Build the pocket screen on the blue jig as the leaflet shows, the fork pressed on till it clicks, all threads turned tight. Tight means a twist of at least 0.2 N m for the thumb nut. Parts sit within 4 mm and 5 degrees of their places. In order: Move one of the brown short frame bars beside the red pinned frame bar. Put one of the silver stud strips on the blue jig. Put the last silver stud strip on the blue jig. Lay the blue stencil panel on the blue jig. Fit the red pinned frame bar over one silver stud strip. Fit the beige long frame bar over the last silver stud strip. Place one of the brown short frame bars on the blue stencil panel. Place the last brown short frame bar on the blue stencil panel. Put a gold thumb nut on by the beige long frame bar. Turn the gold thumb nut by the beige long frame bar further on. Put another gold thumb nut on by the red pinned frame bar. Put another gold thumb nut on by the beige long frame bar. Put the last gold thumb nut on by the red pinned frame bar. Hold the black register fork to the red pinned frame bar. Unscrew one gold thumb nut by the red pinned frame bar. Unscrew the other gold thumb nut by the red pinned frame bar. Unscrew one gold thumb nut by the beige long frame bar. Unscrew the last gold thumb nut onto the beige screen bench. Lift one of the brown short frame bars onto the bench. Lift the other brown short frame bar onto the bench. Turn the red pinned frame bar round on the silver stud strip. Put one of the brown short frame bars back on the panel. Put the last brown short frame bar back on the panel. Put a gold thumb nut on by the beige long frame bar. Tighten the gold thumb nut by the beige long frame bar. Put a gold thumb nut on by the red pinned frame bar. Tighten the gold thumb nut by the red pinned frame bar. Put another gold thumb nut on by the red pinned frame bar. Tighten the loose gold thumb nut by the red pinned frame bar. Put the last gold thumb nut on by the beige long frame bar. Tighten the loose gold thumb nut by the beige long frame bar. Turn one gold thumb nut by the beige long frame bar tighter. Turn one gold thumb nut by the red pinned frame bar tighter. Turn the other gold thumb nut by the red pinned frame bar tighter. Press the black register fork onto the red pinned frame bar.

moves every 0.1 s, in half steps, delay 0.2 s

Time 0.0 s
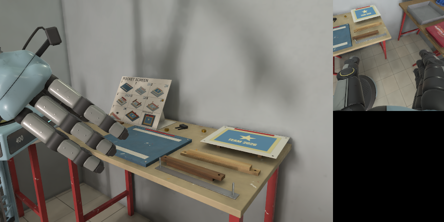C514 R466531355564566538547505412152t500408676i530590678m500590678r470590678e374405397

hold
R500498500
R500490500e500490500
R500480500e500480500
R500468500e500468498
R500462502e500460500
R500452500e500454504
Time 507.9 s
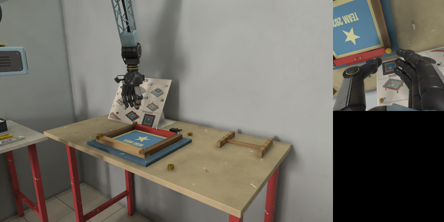C514 R454568565499600503444497583034t500471676i530527678m500528679r470527678e439399507

R499504494498492502500
R497506492498488502500
R497510488498486502500e522512486
R498512486498482502500
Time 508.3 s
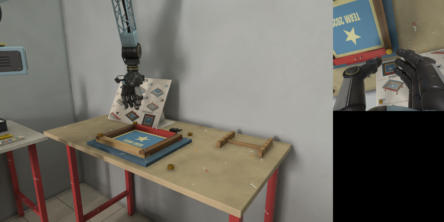C514 R454568565498600502441497581034t500471676i530527678m500528679r470527678e440399506

R498514484498480504500
R498514484498476504500e531520477
R498514484498472504500e534522472
R498514482500470504500e536524470
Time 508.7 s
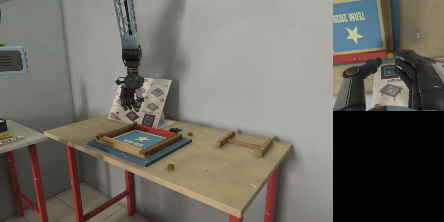C514 R453571562496600500431498572034t500471676i530527678m500528679r470527678e444402504

R500514480499468506500e536524468
R502512480500466504500e538526464
R504512480500464504500e541530460
R506512483502462504500e541532457
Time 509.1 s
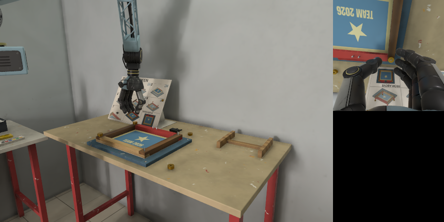C514 R453573558493600498417496555034t500471676i530527678m500528679r470527678e451406498

R510510483504462502500e542532453
R512508483504460502500e542534449
R516504486504458500500e543536445
R520504488504458500500e541536442
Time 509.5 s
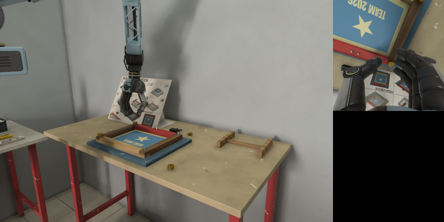C514 R454576554492600497405494531034t500471676i530527678m500528679r470527678e459413489

R525500491506458499500e537536440
R529498491508460497500e536536436
R533494492509460495500e534536432
R539490493509460493500e532536431
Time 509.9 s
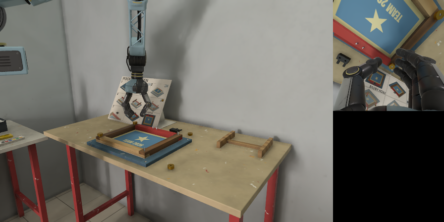C514 R459576552493600498400494501034t500471676i530527678m500528679r470527678e468420478

R543488495509460491500e530538429
R549484496509462489500e527536429
R553482494510464487500e523536428
R557478495510466487500e519534428
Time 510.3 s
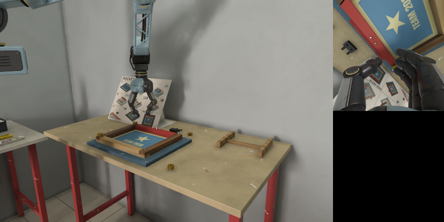C514 R467574551498600503404499473034t500471676i530527678m500528679r470527678e474427464

R559474493508468485500e517536427
R561472491508472483500e514536429
R564470489508474481500e510532431
R564468489506476481500e508530434
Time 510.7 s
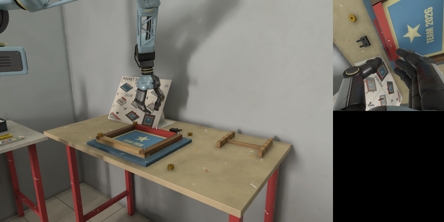C514 R479569550506599509413510451034t500471676i530527678m500528679r470527678e478435449

R566466488504478480500e505530436
R564464485504480482500e503530438
R562466483504482482500e501526440
R558466483504484482500e499522443
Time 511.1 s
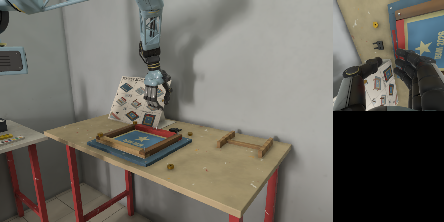C514 R493562548517597515425523438034t500471676i530527678m500528679r470527678e480441436

R554466482502486482500e498520449
R550468482502490484500e497522453
R546470481502492484500e497520457
R542476483502492486500e496516463
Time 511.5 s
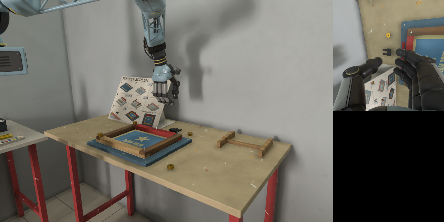C514 R505555544526594520436532431034t500471676i530527678m500528679r470527678e480446424

R536478484499494488500e497514473
R528482487499496490500e497510475
R521484490501496492500e498510484
R515490492e498504486
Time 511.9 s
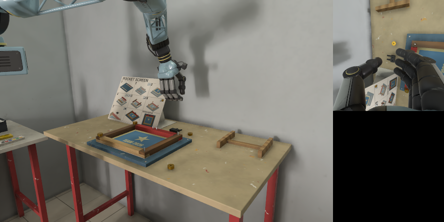C514 R513550541533592522442538428034t500471676i530527678m500528679r470527678e479450417

R507494495e499502494
R502498498500500498500e500504500
hold
hold
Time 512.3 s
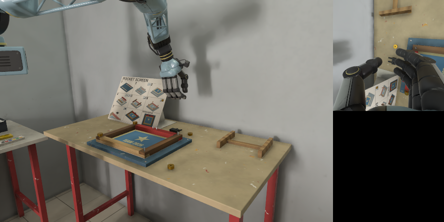C514 R516548540535591523445540427034t500471676i530527678m500528679r470527678e479451414

hold
R502510502494490499500
R506520503488478497500
R511530505482462496500
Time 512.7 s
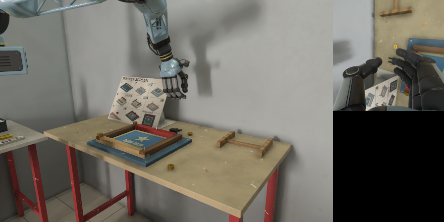C514 R516548540536591523445540427034t500471676i530527678m500528679r470527678e479451414

R513534508479448493500
R511534507475440491500e505496529
R511534505475436491500e505500529
R509534505475434491500e503496525
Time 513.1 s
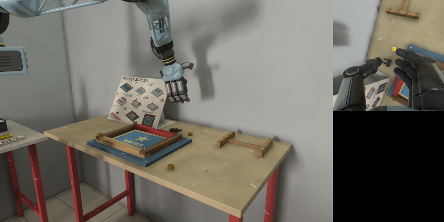C514 R518554541533592521471531409034t500471676i530527678m500528679r470527678e480450418

R512532503475432489500e503494527
R509530505475432489500e503496527
R509526505477432491500e503500525
R510528503477432491500
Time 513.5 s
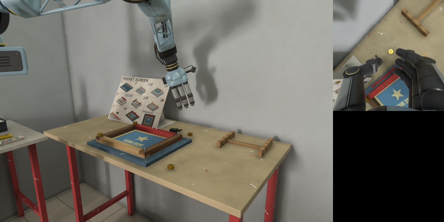C514 R520561542531593519518514403034t500471676i530527678m500528679r470527678e480449424

R510526503477432491500
R509526505477432491500
R509526505477432493500e503508525
R509526505476432495500e503514523
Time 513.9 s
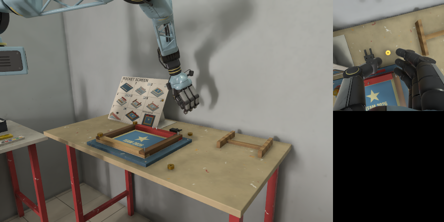C514 R522567543528594518561496421034t500471676i530527678m500528679r470527678e481449429

R510526503478434497500
R507524505480434498500
R507526505480436500500
R508524503482440502500
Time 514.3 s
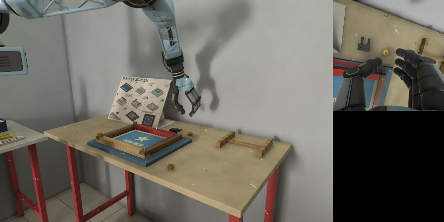C514 R524572544524596515590484459034t500471676i530527678m500528679r470527678e482451434

R508524503482442502500
R506524503483444504500
R505522505485444504500e504532521
R506524503485448506500e502538514
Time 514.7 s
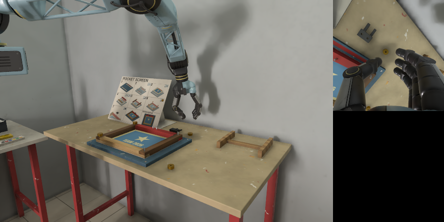C514 R525577544518598511598482503034t500471676i530527678m500528679r470527678e482454439

R506524503487450507500e502536518
R504524502487452509500
R504524502489454509500
R504526502491456509500
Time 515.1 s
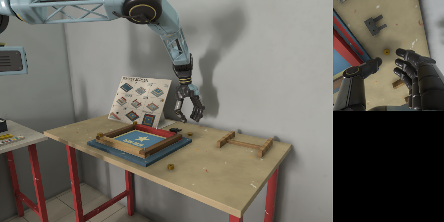C514 R526582545510599507591488539034t500471676i530527678m500528679r470527678e483461443

R504528500493458507500
R504528502493460507500
R502530502495464505500
R502534502498476504500
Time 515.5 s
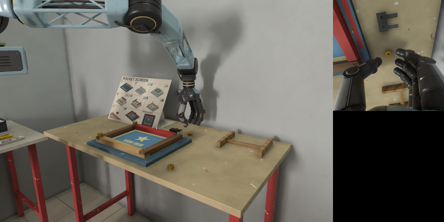C514 R527588545503600502575497566034t500471676i530527678m500528679r470527678e483468448

R500536500498490502500
R500524500
hold
R500500498
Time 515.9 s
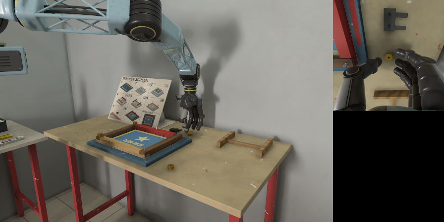C514 R527594545500600500565500576034t500471676i530527678m500528679r470527678e482474451

hold
hold
R500502500
R500506500
R500510500500498500500
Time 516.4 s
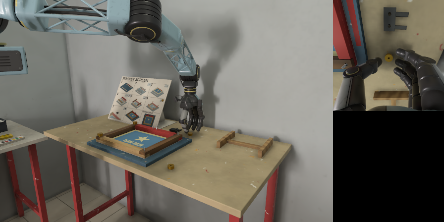C514 R527595545500600500565500576034t500471676i530527678m500528679r470527678e482475452

R500512500
R500512500
R500512498
R500512500
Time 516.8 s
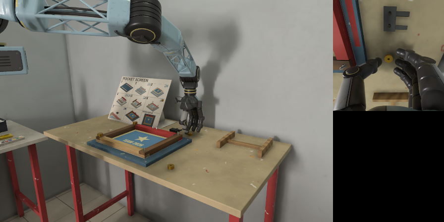C514 R527597545500600500564500577034t500471676i530527678m500528679r470527678e482476452

R500510500
R500510500
R500510500
R500510500
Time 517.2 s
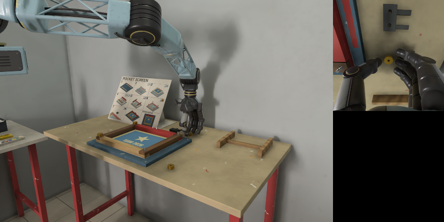C514 R527599545500600500564500577034t500471676i530527678m500528679r470527678e482477453

R500500500
hold
hold
hold
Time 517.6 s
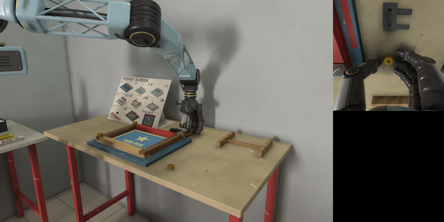C514 R527600545500600500564500577034t500471676i530527678m500528678r470527678e482478453

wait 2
Rm500499499
Rt500503500i500497500m500495499r500497500
Rt500504500i500496500m500495500r500496500
Ri500495500
Rt500504500i500495500m500496500r500496500
Rt500504500i500496500m500495500r500496500
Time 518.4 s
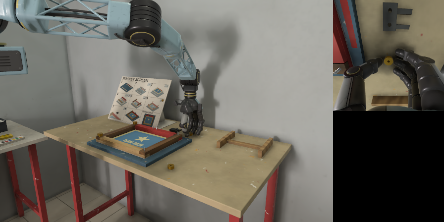C514 R527600545500600500564500577028t500473675i530525678m500524678r470525678e482478453

Rt500504500i500496500r500496500
Rt500499500i500501500m500499500r500501500
Rt500504499i500499500m500498499r500500499
Rt500508497i500497499m500495498r500498499
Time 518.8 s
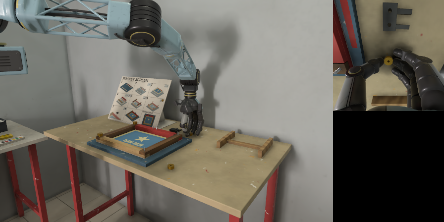C514 R527600545500600500564500577023t500476676i530520678m500522679r470520678e482478453

Rt500511496i500495498m500494498r500496499
Rr500496499
Rt500509497i500497499m500492497r500496499
Rt500507498m500490497
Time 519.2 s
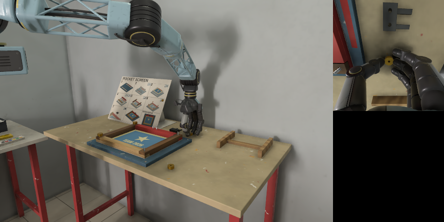C514 R527600545500600500564500577021t500479675i530517677m500522678r470519677e482478453

hold
Ri500499500
R500496500t500507498i500499500m500489497
R500478500
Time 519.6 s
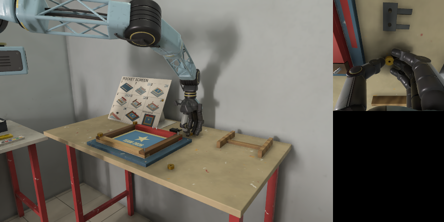C514 R527600545500600500564500577020t500480674i530515676m500523678r470516676e482478453

R498456498
R491428487502498500500
R479414469504492498500
R461424441506484497500
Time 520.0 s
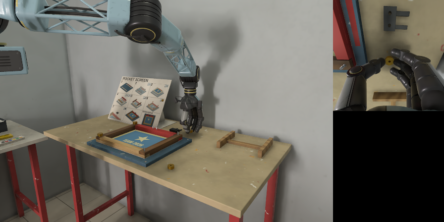C514 R527595545500600500564500577020t500480675i530514676m500523679r470516676e482475452

R445450417506478497500
R438478408506476497500
R444494415506478497500
R455502436504486498500i500499500m500488496r500499500
